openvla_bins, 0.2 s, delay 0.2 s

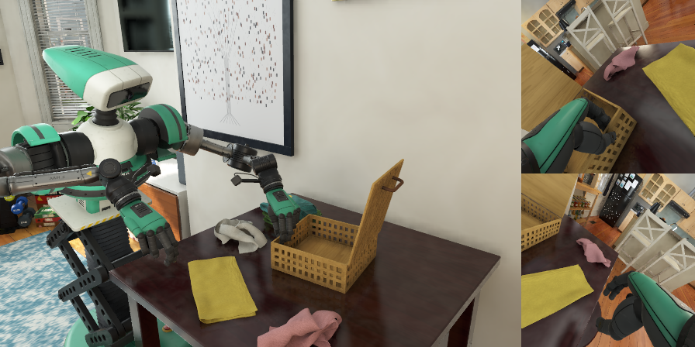R -224 188 929, 15 94 32, 75 10 -66, 40, tips 15 19 124, 23 74 125, 6 74 125, -10 40 66, -22 39 59. L 59 183 1151, 7 97 24, -46 -18 87, 0, tips 16 -41 124, 21 -58 126, 6 -53 123, -10 -43 56, -22 -42 51. Camera 1352, -3 -95 -32

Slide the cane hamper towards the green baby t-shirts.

128 128 128 128 128 128 106 128 128 128 128 128 128 128 128 128 128 128 128 128 128 128 121 128 128 128 128 128 0 128 128 128 128 128 128 128 128 128 128 128 128 128 128 128
